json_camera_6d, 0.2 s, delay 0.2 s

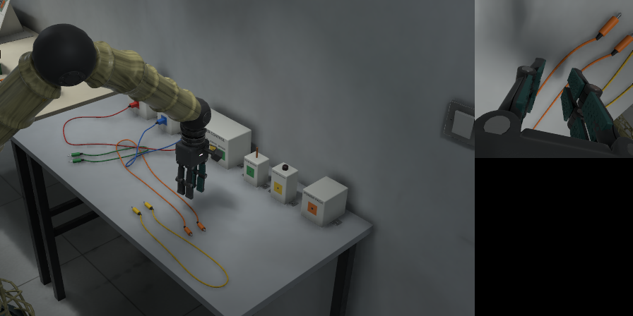R -130 81 1645, -8 85 52, -59 38 -71, 35. Base. Camera 1005, 2 -85 -53
{"arm": {"position": [-0.130, 0.081, 1.645], "rotation": [0.802, 0.365, -0.473, -0.592, 0.380, -0.711], "gripper": 0.035}, "base": [0.000, 0.000, 0.000]}

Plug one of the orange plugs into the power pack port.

{"arm": {"position": [-0.109, 0.127, 1.581], "rotation": [0.546, 0.477, -0.689, -0.836, 0.265, -0.480], "gripper": 0.038}, "base": [0.000, 0.000, 0.000]}
